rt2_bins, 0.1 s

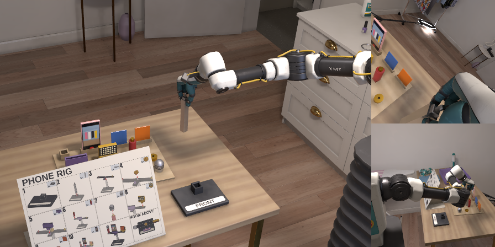R 364 -704 272, 1 0 -100, 10 -99 0, 6, tips 16 31 124, 16 59 125, 6 45 63, -10 43 56, -22 41 51. Base. Camera 1355 660 1373, -48 -66 -58, -83 56 5

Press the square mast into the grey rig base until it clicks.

0 129 128 128 128 128 128 255 128 128 128 128 128 128 128 128 128 128 128 128 128 128 128 128 128 128
